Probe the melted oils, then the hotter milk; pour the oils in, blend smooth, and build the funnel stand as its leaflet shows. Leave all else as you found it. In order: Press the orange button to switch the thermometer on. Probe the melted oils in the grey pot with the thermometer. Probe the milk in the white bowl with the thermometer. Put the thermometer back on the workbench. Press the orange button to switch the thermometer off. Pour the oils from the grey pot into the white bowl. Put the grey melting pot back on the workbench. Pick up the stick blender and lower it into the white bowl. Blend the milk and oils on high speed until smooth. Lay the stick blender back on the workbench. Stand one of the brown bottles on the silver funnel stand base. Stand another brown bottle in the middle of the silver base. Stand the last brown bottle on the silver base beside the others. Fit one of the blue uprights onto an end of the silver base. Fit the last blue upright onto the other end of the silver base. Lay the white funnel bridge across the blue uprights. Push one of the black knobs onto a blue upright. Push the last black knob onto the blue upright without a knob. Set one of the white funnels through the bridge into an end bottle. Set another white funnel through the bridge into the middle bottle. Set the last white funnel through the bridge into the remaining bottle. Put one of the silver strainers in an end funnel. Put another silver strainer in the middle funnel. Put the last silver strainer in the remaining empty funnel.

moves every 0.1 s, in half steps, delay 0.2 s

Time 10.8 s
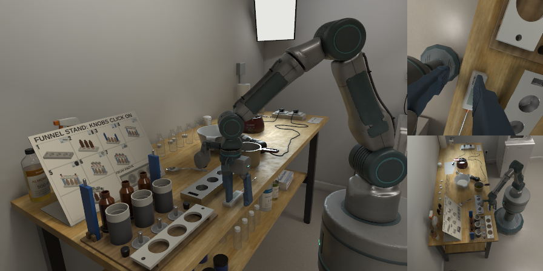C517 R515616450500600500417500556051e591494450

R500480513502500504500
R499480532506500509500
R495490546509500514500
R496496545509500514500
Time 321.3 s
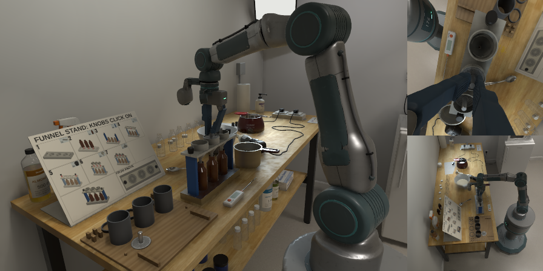C517 R501568486497600503418496556010e561489411

hold
R500498497
R499498494
hold
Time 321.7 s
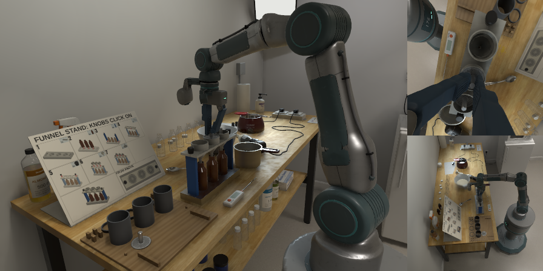C517 R501568486497600503418496556010e561489411

hold
R501498498
R501500498
R501512498
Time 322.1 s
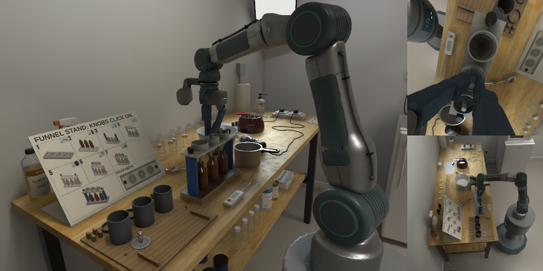C517 R501568486497600503417496556010e561489410

R501524498
R501520498
R502508497
hold
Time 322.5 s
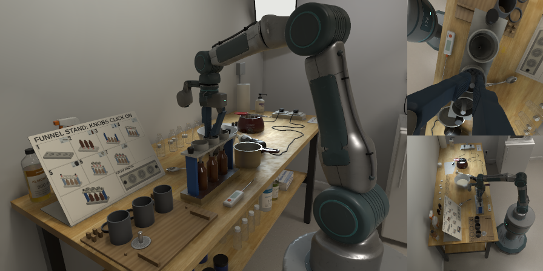C517 R501571486497600503418496556010e561489411

hold
hold
R500502497500500500510
R498502499500500500506
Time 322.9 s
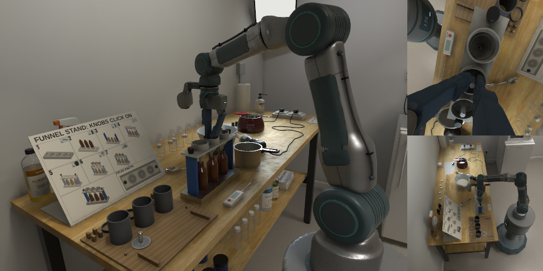C517 R501572486497600503418496556010e561489411

hold
hold
hold
hold
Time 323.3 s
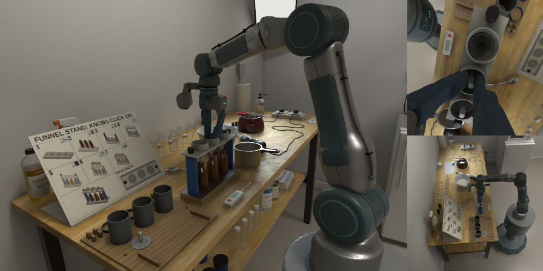C517 R500572486497600503418496556016e560490411

hold
hold
R498474499500500500505
R497448498500500500507
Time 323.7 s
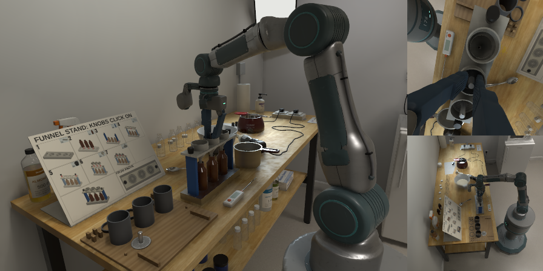C517 R500572486497600503418496556016e560490411

R491424488
R485422473
R468458446
R452506418
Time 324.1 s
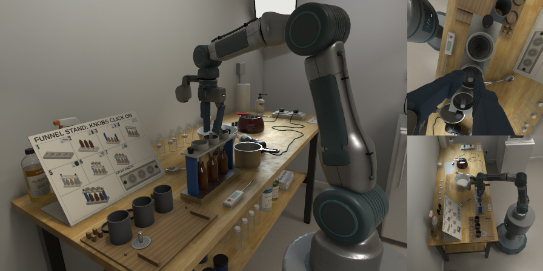C517 R499564486497600503418496556023e561489410

R443530403
R443532403498500499500
R444532405
R444532405498500499503
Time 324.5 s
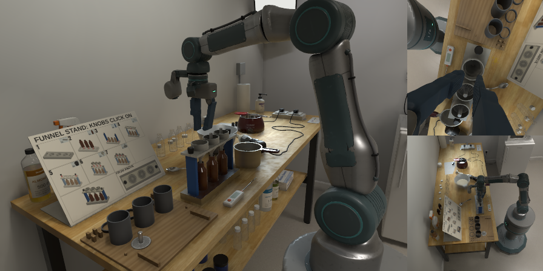C517 R490561471497600503418496556023e561488405

R444532405
R444532405
R444534405497500500500
R443532403
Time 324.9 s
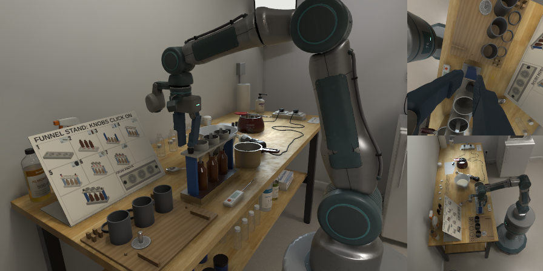C517 R478568452499600503418497557026e559488401

R443534403
R444532405
R446534406497500500500
R445534408
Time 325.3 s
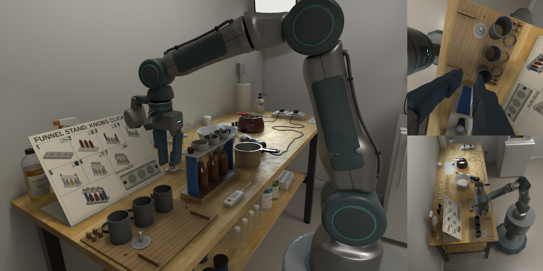C517 R466575432499600503418498557026e553489398

R445542410497500500500
R452554418
R468578446
R486592472
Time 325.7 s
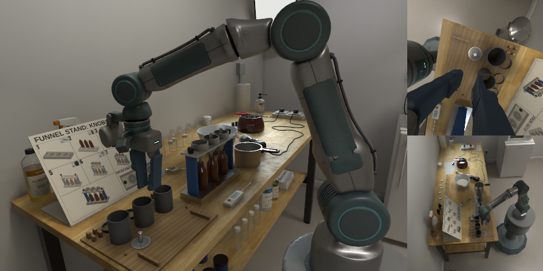C517 R454583413500600502418499557026e544492395

R497584490
R501562498
R503532500
R504512501
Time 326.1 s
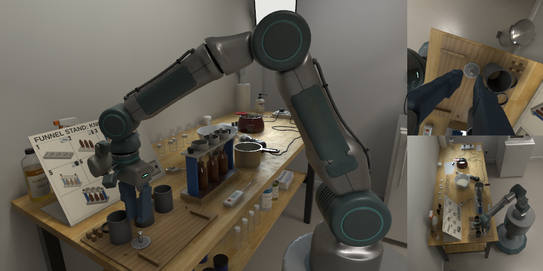C517 R449600405500600502418499557026e534496394

R502500501
hold
hold
hold
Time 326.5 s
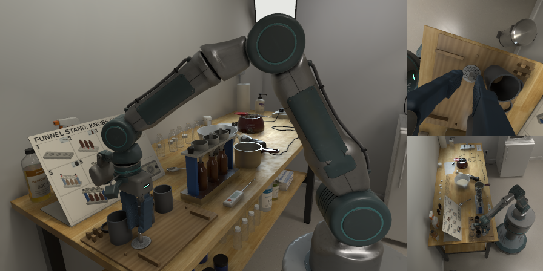C517 R449605405500600502418499557026e533496394

hold
hold
R504498501
R505498504
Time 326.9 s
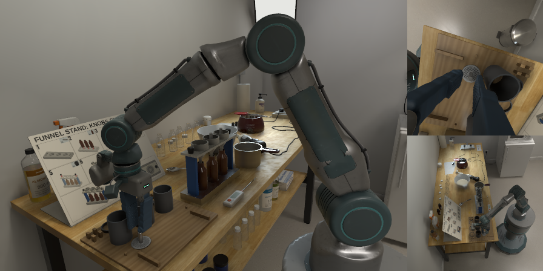C517 R449605405500600501418499557026e533496394

hold
hold
hold
R505518504498500499500
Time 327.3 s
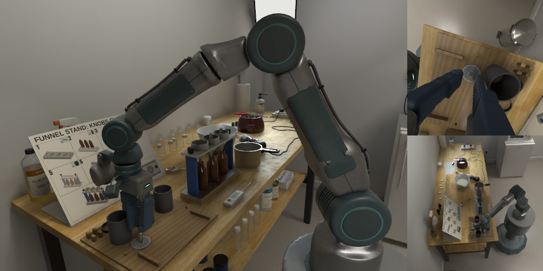C517 R449605405499600501418499557026e533496394

R506536505497498500495
R508540503
R508530499
R507516498
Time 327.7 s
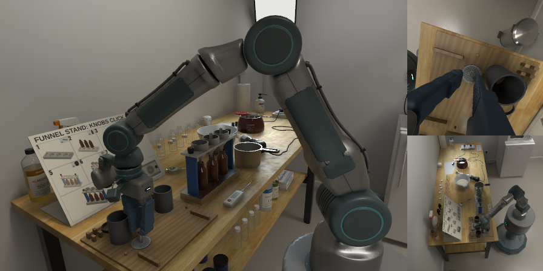C517 R449609406500600501417500556026e531497395

hold
hold
R502496501500500500479
hold
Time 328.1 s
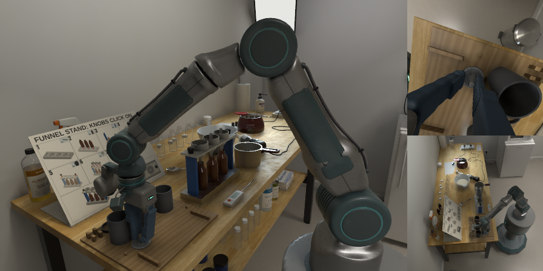C517 R450614405500600500417500556021e530498395

hold
hold
hold
hold
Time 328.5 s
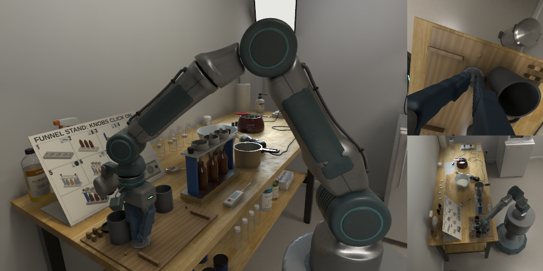C517 R450614405500600500417500556010e530498395

R503468500
R504436501
R508410509
R516404522
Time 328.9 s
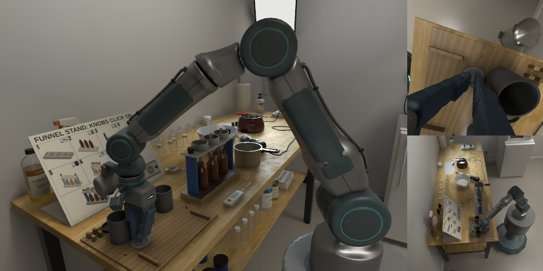C517 R450612405500600500417500556010e531498395

R529412545
R541426564500500500500
R549438578
R551442582502500501500
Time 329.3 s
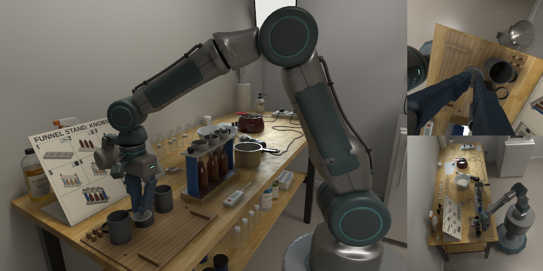C517 R453593410499600500417499556010e540493395

R551442582
R551442582503500500500
R551442582
R551442582503500500500
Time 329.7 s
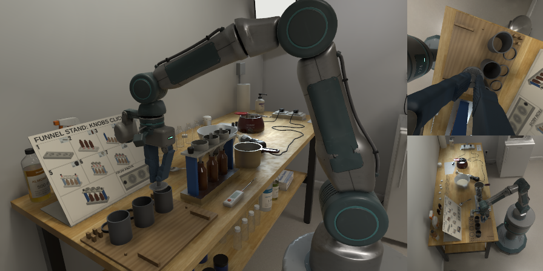C517 R463581426498600500417498556010e551490398

R551442582
R551442582
R551444582503500500500
R551444582
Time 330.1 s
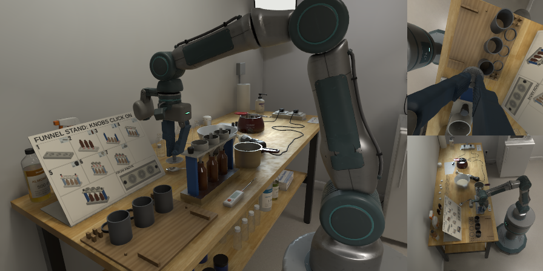C517 R473569443497600501417498556010e558488399

R551442582503502502500
R548450579
R542488567503500500500
R532530550
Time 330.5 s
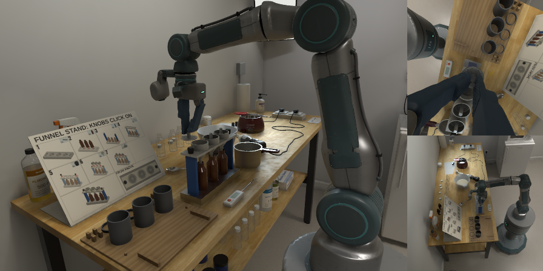C517 R484557461496600501417496556010e561488402

R518550526
R507548508
R502530497
R501512496
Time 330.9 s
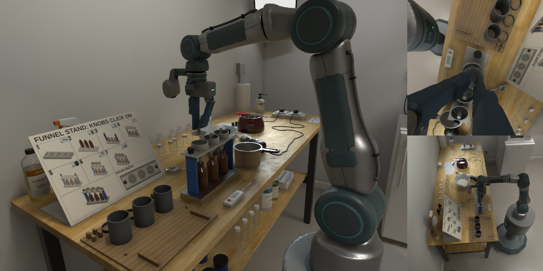C517 R491560472496600502417496556010e561488405

hold
hold
hold
hold
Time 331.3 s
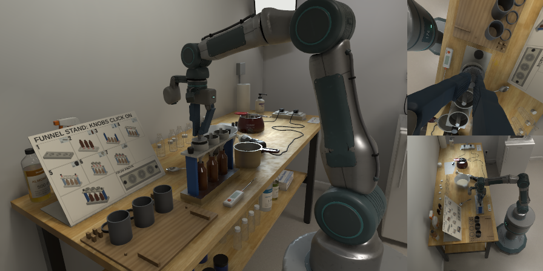C517 R491565472497600503417496556010e561488405

R500498497
hold
R501498496
hold
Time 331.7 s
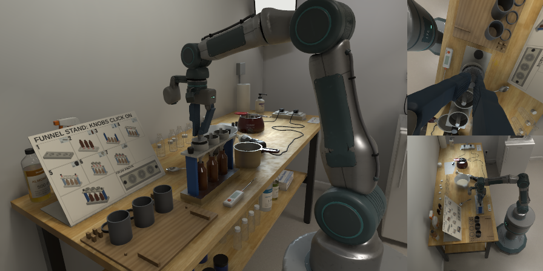C517 R491565472497600503417496556010e561488405

hold
R503506500504500501500
R503512500507500500500
R504512498506500499500
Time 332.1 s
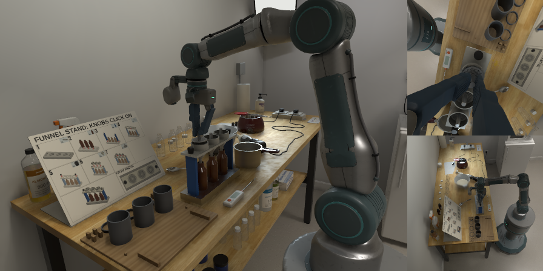C517 R490565471497600503417496556010e561488405

R501508498
R501508498
hold
hold
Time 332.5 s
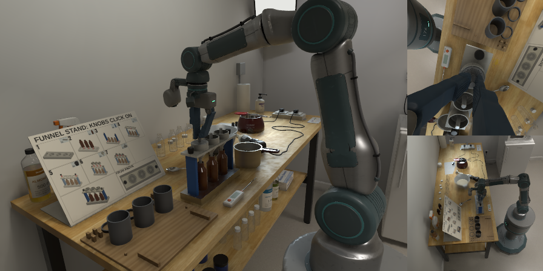C517 R491568472497600506417494556010e562488404

hold
R501512498
R501526498
R502522497
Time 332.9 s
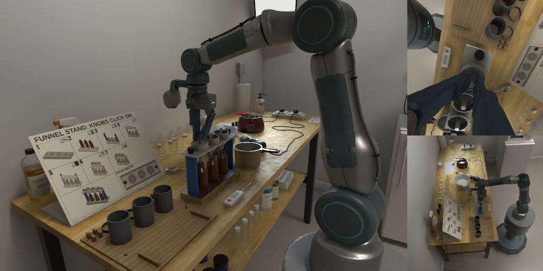C517 R491568472497600506417494556010e562488404

R502508497
R502506497
hold
hold
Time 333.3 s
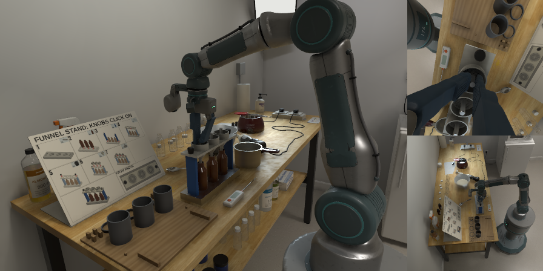C517 R491572472497600506417494556010e561488405

R501504498500500500510
R500504500500500500506
hold
hold
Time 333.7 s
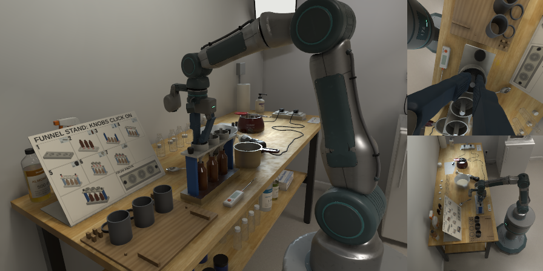C517 R491572472497600506417494556010e561488405

R502496497
hold
hold
hold
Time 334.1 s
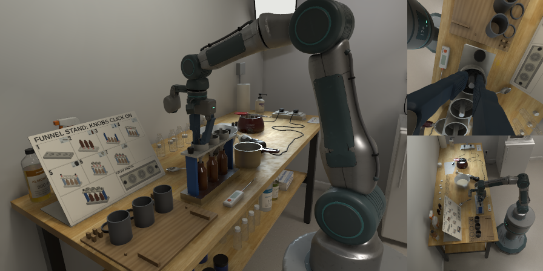C517 R490573472497600506417494556016e561488405

R498474499500500500505
R498450499500500500514
R494424495
R484412488500500500540
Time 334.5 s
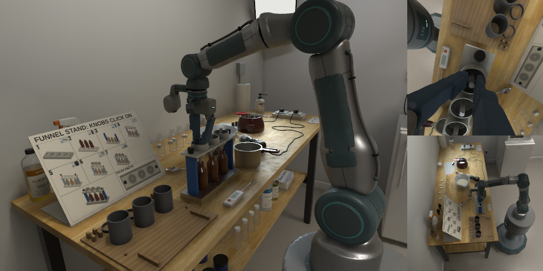C517 R490571472497600506417494556016e561488405

R460424467500500500538
R439450448500500500540
R440472447500500500522
R456482459
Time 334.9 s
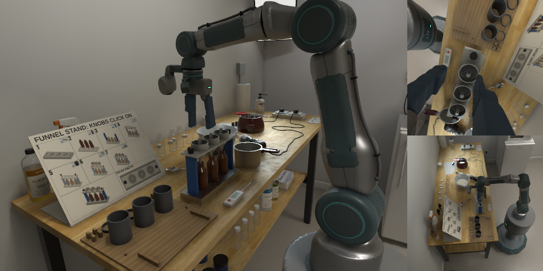C517 R486555469497600506417494556068e561488404

R477490477
R490494490
hold
hold
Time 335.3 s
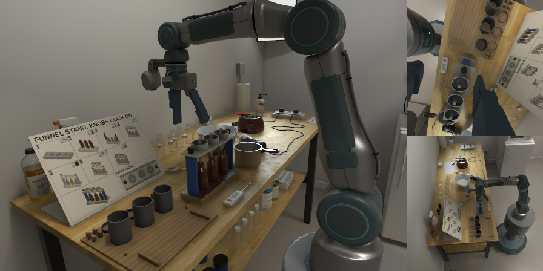C517 R476551461497600507417494556090e557489403

hold
hold
hold
hold
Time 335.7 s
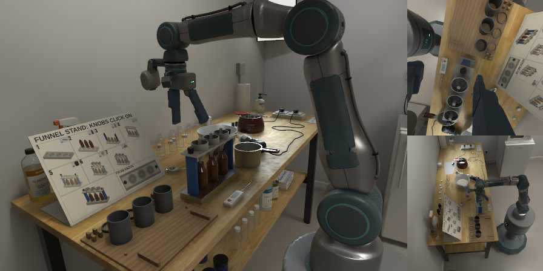C517 R476551461497600506417494556090e556489403

hold
hold
hold
hold
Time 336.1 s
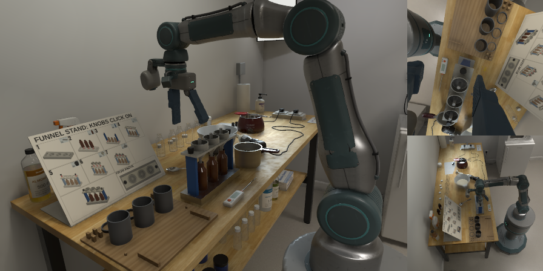C517 R476551461497600506417494556090e556489403

hold
hold
hold
hold
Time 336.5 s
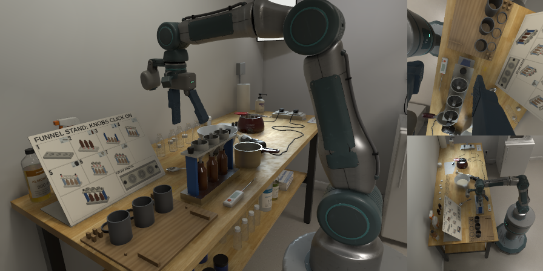C517 R476551461497600506417494556090e556489403

hold
hold
hold
hold
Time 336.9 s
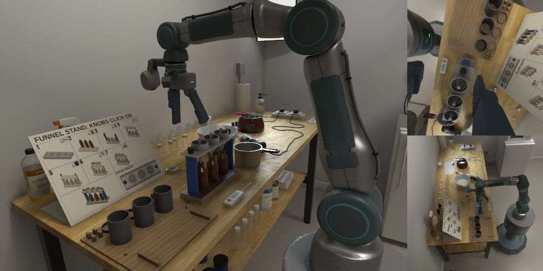C517 R476551461497600506417494556090e556489403

done
